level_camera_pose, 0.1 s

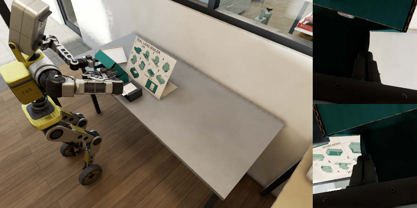R -289 882 1103, 76 23 60, -61 -3 79, 2. L -429 882 1262, 70 23 68, -71 3 71, 2. Base. Camera 1791, 0 74 67, 100 0 0
R428721526576523560439497579002 L393720566570523568429503571002 B500500500

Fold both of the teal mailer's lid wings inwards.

R427723525578514561438496579000 L392723565571514569430504571000
